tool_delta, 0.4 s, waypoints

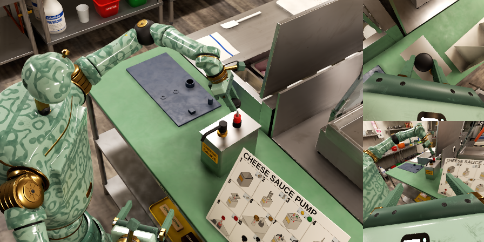R -92 1099 734, 32 19 93, 95 -11 -31, 110. L 176 1183 1230, 46 88 -11, -24 1 -97, 42. Base. Camera 1450, 0 72 70, 100 1 0

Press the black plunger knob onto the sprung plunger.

R500500500 L505500518500501500490 B500500500
